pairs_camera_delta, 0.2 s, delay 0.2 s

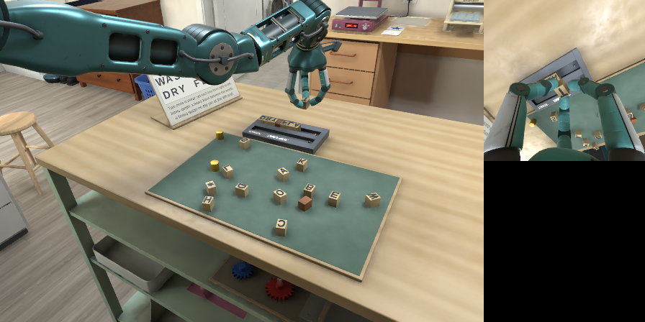R 170 -161 908, 11 80 59, -3 60 -80, 23, tips 0 -21 152, 14 8 150, -19 11 153. Base. Camera 494, -6 -83 -55

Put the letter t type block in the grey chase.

position x=+2 y=+26 z=+17 rotation rx=+0.0 ry=+0.0 rz=-0.1 grip=-15 thumb thumb_x=+0 thumb_y=+3 thumb_z=-1 index index_x=+0 index_y=+0 index_z=+0 middle middle_x=+5 middle_y=-3 middle_z=-3
